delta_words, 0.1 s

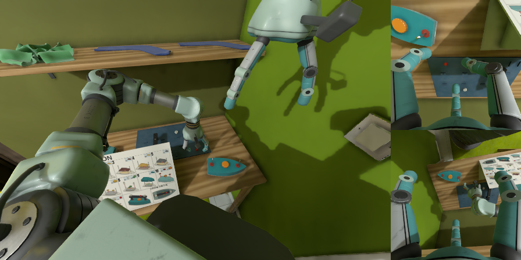R 130 129 251, 0 100 0, -91 0 42, 142, tips 0 -82 147, 71 41 147, -71 41 147. L -12 521 412, 0 100 0, -72 0 -70, 75, tips 0 21 147, 50 -29 147, -50 -29 147. Base. Camera 715, 0 70 72, 100 0 0

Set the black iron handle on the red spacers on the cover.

R right 0 L left 20 up 37 away 11 cw 3t500500500i500500500m500500500 B500500500
